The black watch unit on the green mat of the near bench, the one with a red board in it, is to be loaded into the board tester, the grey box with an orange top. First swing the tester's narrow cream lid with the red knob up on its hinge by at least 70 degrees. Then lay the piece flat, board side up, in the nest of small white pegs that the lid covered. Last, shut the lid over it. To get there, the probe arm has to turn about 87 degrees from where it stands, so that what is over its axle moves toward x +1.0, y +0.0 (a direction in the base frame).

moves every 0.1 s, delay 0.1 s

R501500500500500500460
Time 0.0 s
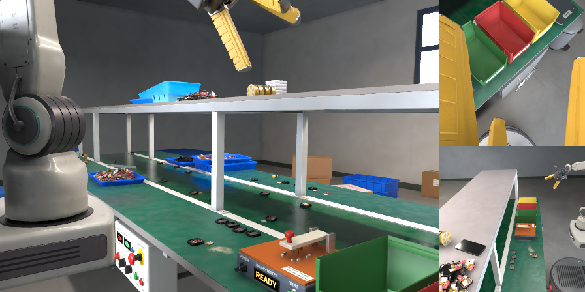C505 R522469384572567483502474403101e414419409

R501507506498496501460
R502517515494490503460
R503525522491485504500
R503529525490483504500
R503530526491483504460
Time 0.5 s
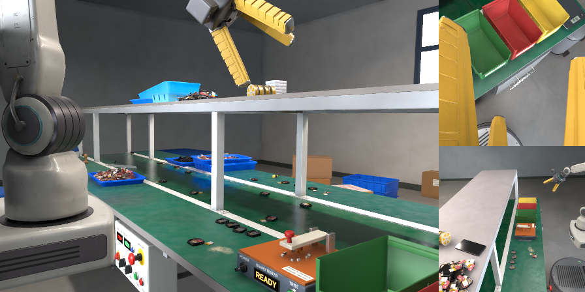C505 R522478391571569489521464409091e415419408

R503529527491483504460
R503529527490483503463
R503530526490482503500
R503530526491483503500
R503530527491483503500
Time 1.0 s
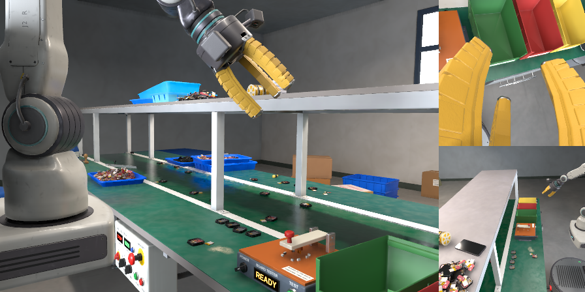C505 R523494404569573498550451428049e423418407

R503530527491482502500
R503530527490482502500
R503530527491482502500
R503531527491482502500
R504532527491482501500
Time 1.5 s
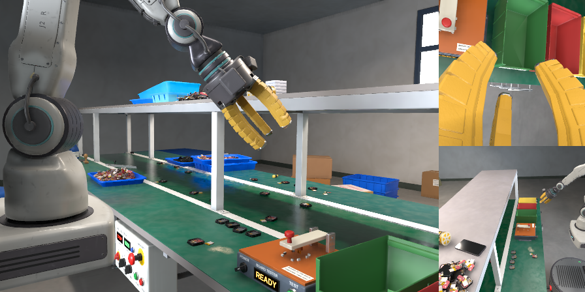C505 R525510418565576507571443458047e436419408

R504532527491482501500
R504533527491482501500
R504534527491482501500
R505536527491482500500
R506537528491482500500
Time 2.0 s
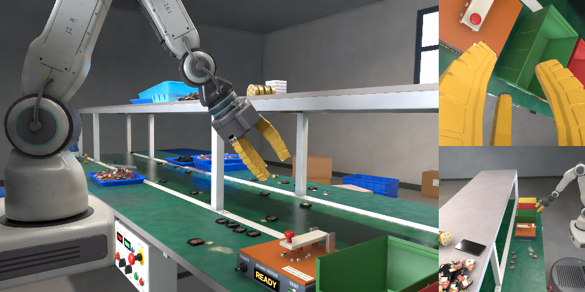C505 R527528431560579514580440494047e455425414

R507539528492483500500
R508542528492483500500
R510541524493486500500
R511537518495490500500
R508524511498495500500
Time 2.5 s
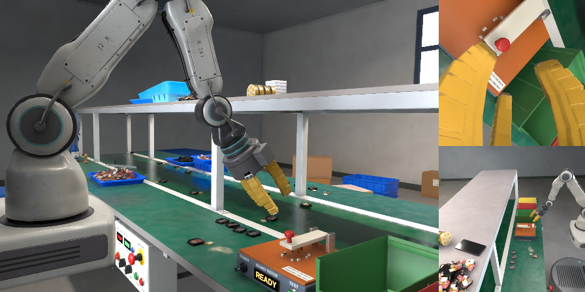C505 R532549444555581519577441524047e475438424

R503510505
hold
hold
hold
hold
R507510501500500499500
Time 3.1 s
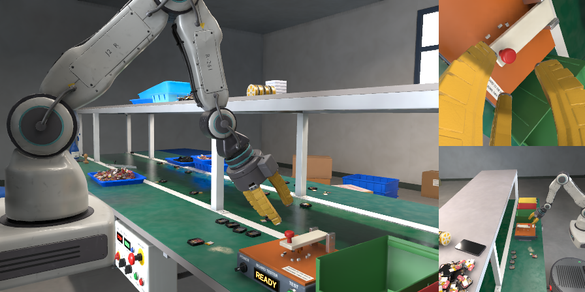C505 R533552445555581519577441525047e477440425

R513521502500500498500
R517528503500500498500
R517526504500500498500
R514521504
R510514502
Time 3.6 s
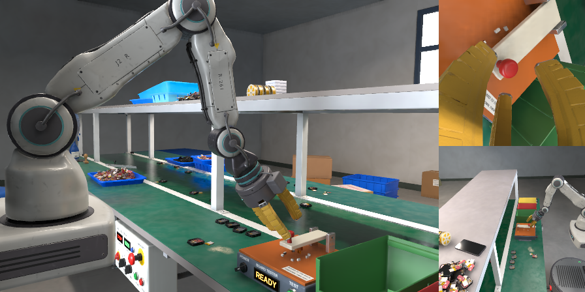C505 R540563447557580520575439525047e487452429

R505506501
hold
hold
R500500500500500500473
hold
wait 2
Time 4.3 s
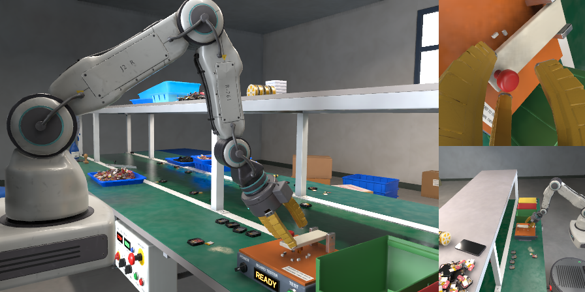C505 R542566447558579520575439525047e489454429

hold
hold
hold
hold
hold
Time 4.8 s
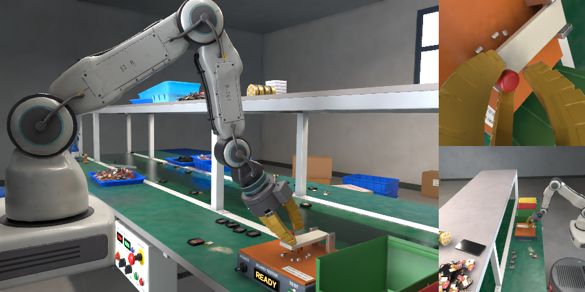C505 R542566447558579520575439525024e489454429

hold
R500497500500499500500
R501493500498498500506
R503488502497496501500
R505482503495495502500
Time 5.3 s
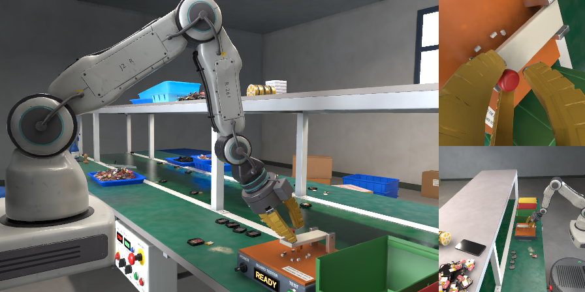C505 R542563448556580519575441529023e487451428

R509477506495493503500
R512473508494493504500
R517472511494493505500
R521473514495494505500
R524476516495494506500
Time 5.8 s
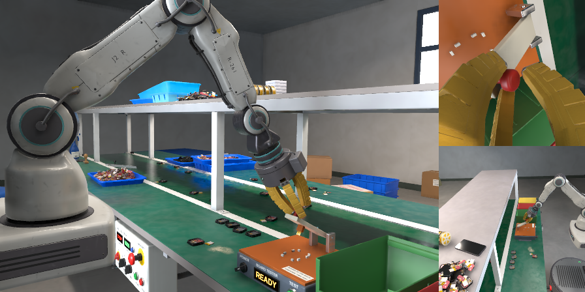C505 R549550452547586517575450544021e482445428

R526480517496495506500
R528485518496496506500
R529489519497496506500
R528493518497497505500
R526496517498498504500
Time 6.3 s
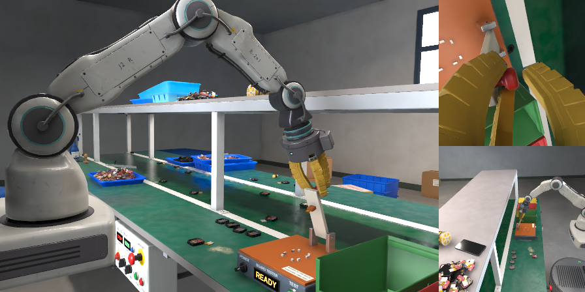C505 R563542462535593514577463553022e488454432

R522499514499498503500
R517501511499498501500
R512502507500499500514
R507502503500499499500
R504502501
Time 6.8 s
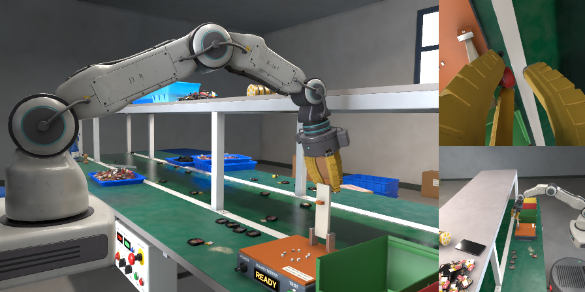C505 R571542467530595512578468554024e494465435

hold
hold
hold
hold
hold
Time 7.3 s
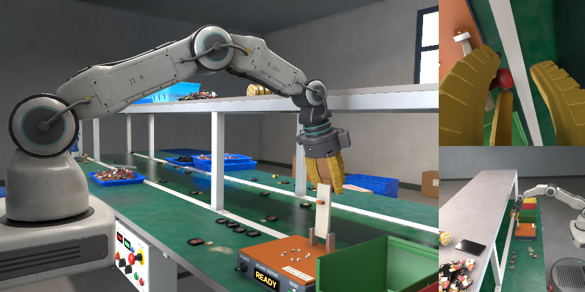C505 R571542467531594513577467555038e494465435

hold
R500489500
R499478501500500500524
R490472504502500497500
R479474508504501494500
R467483514506502493500
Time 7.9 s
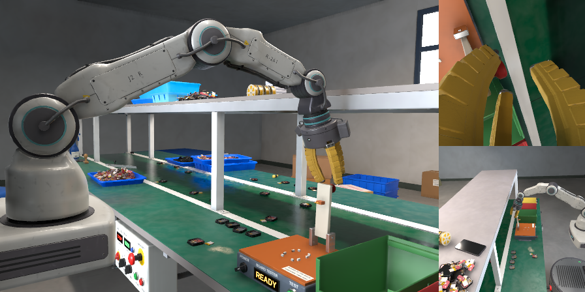C505 R569534469534593515576464554038e488455435

R459494517507502493500
R454503518508501494500
R451506519508501495500
R450510521509500496500
R450511521509500497500
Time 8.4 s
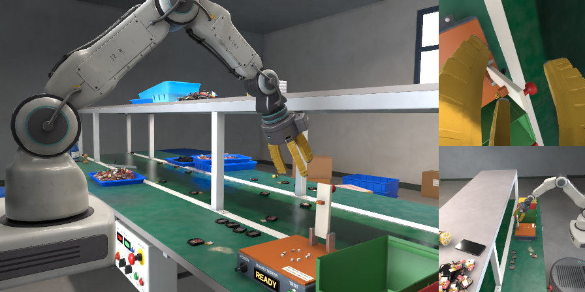C505 R546532478545585526572448546063e472440436

R451513520508499498500
R452514520507498500500
R452516521507498501500
R452517521507498502500
R452520520505497503500
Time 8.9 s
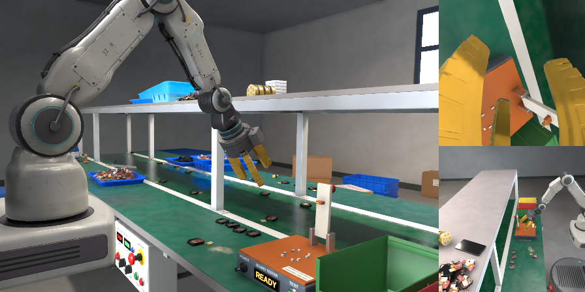C505 R521540489546579539570440539063e463437441

R453522520504496504500
R454525519503496505500
R456528518501496506500
R459532517499496508500
R462536516497497508500
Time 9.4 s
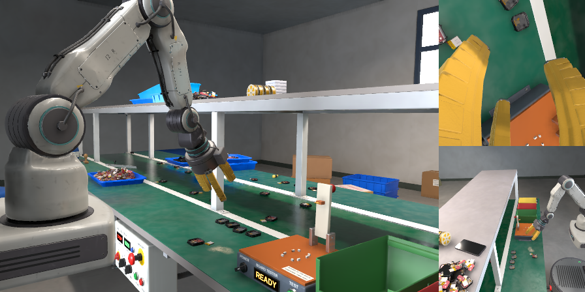C505 R497553498537581546572444541063e460443453

R467540513494497509500
R474543510491498509500
R483541506490499509500
R490534502491499507500
R495520500494499504500
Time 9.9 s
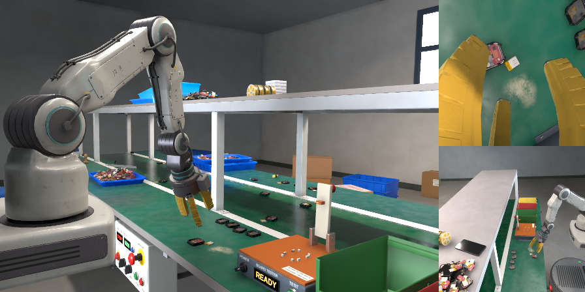C505 R484574504522591535578462550063e461456467

hold
R500501500
hold
hold
R501502501496500503500
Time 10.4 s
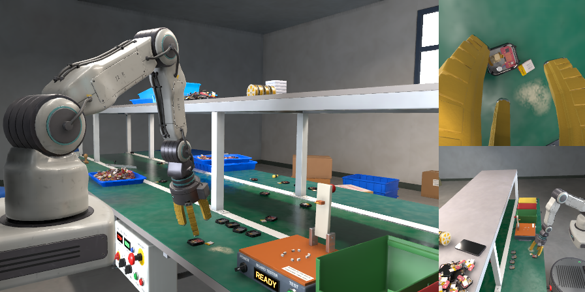C505 R483578504520593532578466552063e461458468

R501507503490501507500
R501511504487501509500
R501512503486500509500
R501514501486500508500
R500515500487500508500
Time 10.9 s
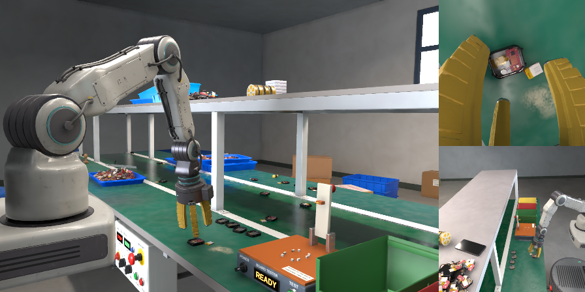C505 R483583506508599512582487556063e463465472

R500515499490500506500
R500513499494500503500
R500510498
R500507499
R500503500500500500500
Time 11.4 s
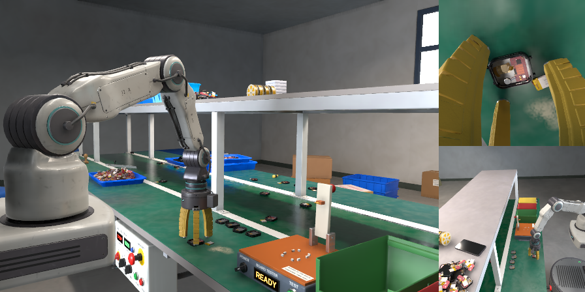C505 R483590506500600500582500557063e465473475

hold
R500500499
R501500499500500500476
hold
hold
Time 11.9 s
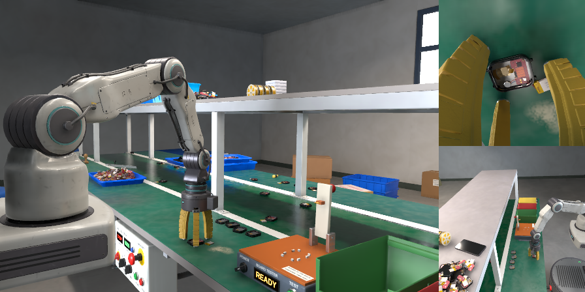C505 R483590506500600499582500557063e465474475

hold
hold
hold
hold
hold
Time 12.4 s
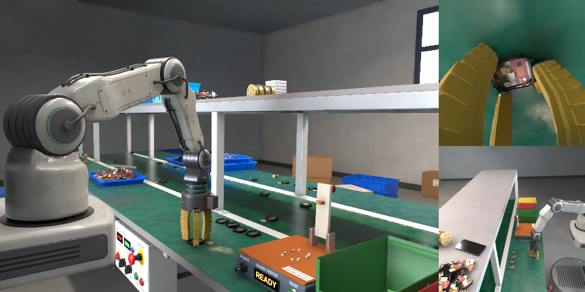C505 R483590506500600499582500557043e465474475

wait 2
R500490499501500500507
R501478498
R506465495500500500500
R512459489
R522459481
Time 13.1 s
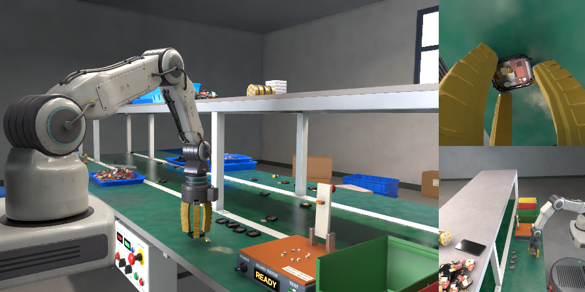C505 R485580505500600500582500557043e464463470

R530464473500501500500
R536472467
R539479465500501500500
R541484464500502501500
R541488463
